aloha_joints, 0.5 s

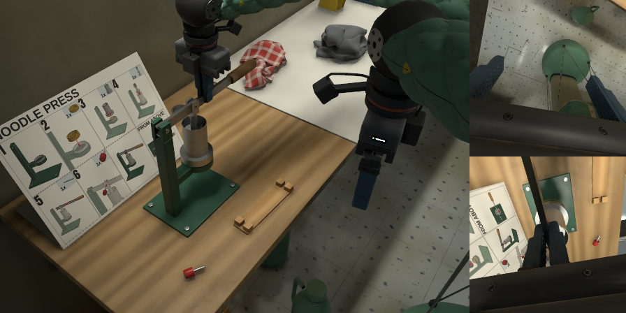R joints 100 14 -87 81 -82 97 -10, 827 114 277, 0 -1 -100, -98 21 0, 7. L joints -3 122 29 137 129 -82 54, 445 312 377, 0 0 -100, 0 -100 0, 110. Torso joints 605. Base. Camera 433 799 821, 31 -66 -68, -91 -42 0
[-0.049, 2.122, 0.513, 2.398, 2.254, -1.436, 0.943, 1.00, 1.739, 0.236, -1.514, 1.408, -1.432, 1.694, -0.171, 0.06, 0.605, 0.000, 0.000, 0.000]

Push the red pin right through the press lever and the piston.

[-0.050, 2.124, 0.514, 2.398, 2.254, -1.435, 0.943, 1.00, 1.739, 0.235, -1.514, 1.406, -1.431, 1.694, -0.172, 0.23, 0.605, 0.000, 0.000, 0.000]
